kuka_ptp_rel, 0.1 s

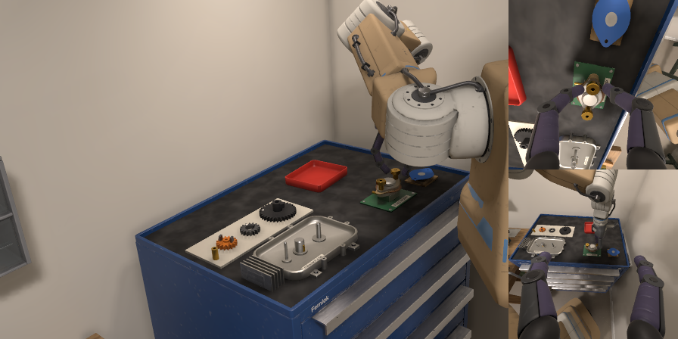R joints 156 9 -106 137 -34 -21 -90, 314 56 325, 57 65 -50, 76 -66 0, 126, tips 0 -74 146, 0 74 147. L joints 111 9 -135 65 -59 35 -153, 501 228 65, 1 0 -100, -50 -87 0, 27, tips 0 22 146, 0 -21 146. Torso joints 589. Base. Camera -777 462 634, 92 6 -39, 3 -99 -10

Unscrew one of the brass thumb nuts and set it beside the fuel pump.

L: GRIP(21.9)
L: SET_thumb({thumb_x 0.0, thumb_y -4.6, thumb_z 0.1})
L: SET_index({index_x 0.0, index_y 3.7, index_z 0.1})
